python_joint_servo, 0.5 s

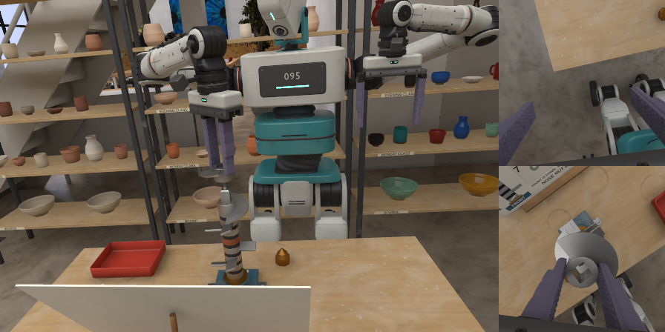R joints 106 27 -91 75 102 -100 -90, 533 -153 331, 0 0 -100, -65 -76 0, 42. L joints 138 64 -108 130 -58 97 -115, 300 250 358, 0 0 -100, 0 -100 0, 128. Torso joints 395. Base. Camera 1204 22 587, -92 -16 -35, -14 99 -8
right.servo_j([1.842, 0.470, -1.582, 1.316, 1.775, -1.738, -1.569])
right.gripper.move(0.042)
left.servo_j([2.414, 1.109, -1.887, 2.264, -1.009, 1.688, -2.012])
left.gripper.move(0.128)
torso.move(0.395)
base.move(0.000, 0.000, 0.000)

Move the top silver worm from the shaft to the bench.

right.servo_j([1.838, 0.650, -1.600, 1.538, 1.780, -1.709, -1.532])
right.gripper.move(0.030)
left.servo_j([2.414, 1.110, -1.887, 2.265, -1.010, 1.688, -2.013])
